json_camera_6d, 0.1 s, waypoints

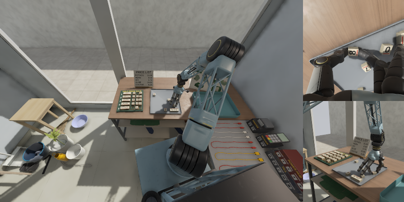R 286 -37 1151, -1 65 76, -45 67 -58, 29, tips 0 -28 176, 30 119 162, 0 24 178, -30 119 162. Camera 908, 0 -62 -78
{"arm": {"position": [0.286, -0.037, 1.151], "rotation": [0.892, 0.353, -0.283, -0.452, 0.675, -0.583], "gripper": 0.029, "thumb": [0.000, -0.028, 0.176], "index": [0.030, 0.119, 0.162], "middle": [0.000, 0.024, 0.178], "ring": [-0.030, 0.119, 0.162]}}

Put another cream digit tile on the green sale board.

{"arm": {"position": [0.286, -0.041, 1.146], "rotation": [0.892, 0.353, -0.283, -0.452, 0.675, -0.583], "gripper": 0.015, "thumb": [0.000, -0.026, 0.175], "index": [0.030, 0.116, 0.164], "middle": [0.000, 0.020, 0.176], "ring": [-0.030, 0.115, 0.164]}}
